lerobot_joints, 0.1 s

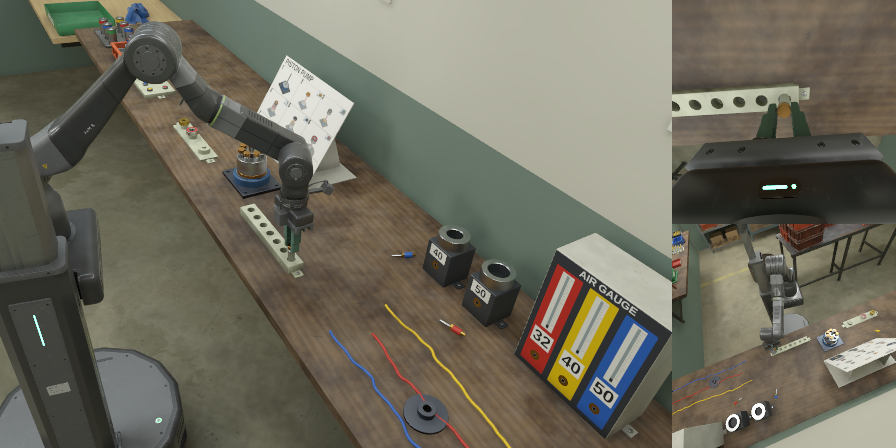R joints 105 55 64 0 61 -27, -164 -577 71, 0 0 -100, -98 -21 0, 19. Torso joints 493. Base. Camera -1176 -236 911, 74 -33 -58, -35 -93 8
{"j1.pos": 105.1, "j2.pos": 54.7, "j3.pos": 64.1, "j4.pos": 0.0, "j5.pos": 61.3, "j6.pos": -27.0, "grip.pos": 18, "t1.pos": 492.8, "forward.pos": 0.0, "left.pos": 0.0, "turn_left.pos": 0.0}

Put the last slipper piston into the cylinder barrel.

{"j1.pos": 105.1, "j2.pos": 53.6, "j3.pos": 63.7, "j4.pos": 0.0, "j5.pos": 62.6, "j6.pos": -27.0, "grip.pos": 0, "t1.pos": 492.9, "forward.pos": 0.0, "left.pos": 0.0, "turn_left.pos": 0.0}
